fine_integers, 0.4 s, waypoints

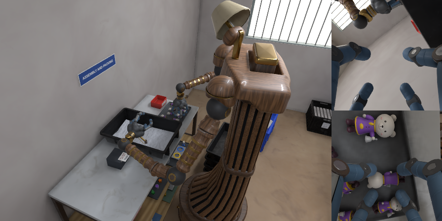R 404 -398 834, -1 0 -100, -35 94 1, 55, tips 0 -38 179, 37 0 179, 0 37 179, -37 0 179. L 600 -1 1031, -14 -99 0, -13 2 -99, 82, tips 0 51 179, 51 0 179, 0 -51 179, -51 0 179. Base. Camera 107 1251 2067, 21 -79 -58, -97 -25 0
40437,-39800,83437,5508,-30852,-87,5536,0,-3755,17909,3743,1,17900,6,3741,17897,-3745,3,17901,60023,-121,103149,-157,-20958,20762,8225,0,5085,17902,5073,-16,17894,8,-5100,17917,-5071,-20,17865,0,0,0

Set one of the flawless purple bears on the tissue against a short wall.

40391,-39803,82442,5508,-30872,-99,5403,0,-3460,17910,3460,1,17907,6,3458,17903,-3462,3,17907,60005,-152,103156,-158,-20957,20764,8239,0,5093,17900,5078,-15,17887,8,-5059,17945,-5076,-21,17939,-13,-4,-1
